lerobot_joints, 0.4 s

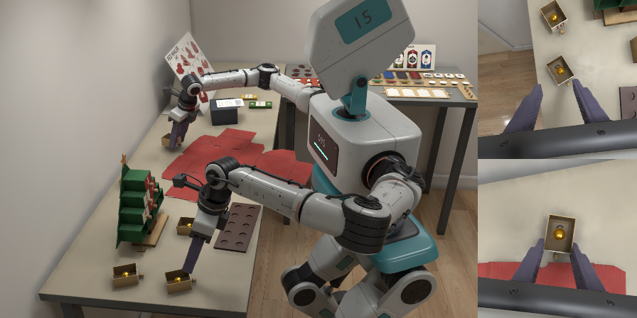R joints 96 74 -91 91 74 -84 58, 513 -526 838, 27 -23 -94, -66 -75 0, 46. L joints 116 47 -106 100 98 -73 32, 544 203 905, 32 -12 -94, -35 -94 0, 56. Torso joints 220. Base. Camera 587 1027 1649, -17 -85 -50, -98 21 -3
{"right_j1.pos": 96.0, "right_j2.pos": 74.2, "right_j3.pos": -91.0, "right_j4.pos": 91.0, "right_j5.pos": 74.2, "right_j6.pos": -83.7, "right_j7.pos": 58.3, "right_grip.pos": 36, "left_j1.pos": 116.1, "left_j2.pos": 46.7, "left_j3.pos": -105.9, "left_j4.pos": 99.6, "left_j5.pos": 97.7, "left_j6.pos": -73.3, "left_j7.pos": 31.6, "left_grip.pos": 44, "t1.pos": 220.0, "forward.pos": 0.0, "left.pos": 0.0, "turn_left.pos": 0.0}

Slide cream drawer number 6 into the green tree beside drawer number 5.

{"right_j1.pos": 99.8, "right_j2.pos": 70.1, "right_j3.pos": -91.5, "right_j4.pos": 104.2, "right_j5.pos": 74.5, "right_j6.pos": -89.4, "right_j7.pos": 71.4, "right_grip.pos": 34, "left_j1.pos": 116.2, "left_j2.pos": 46.7, "left_j3.pos": -105.9, "left_j4.pos": 99.5, "left_j5.pos": 97.8, "left_j6.pos": -73.4, "left_j7.pos": 31.5, "left_grip.pos": 44, "t1.pos": 219.1, "forward.pos": -0.1, "left.pos": 0.0, "turn_left.pos": 0.0}
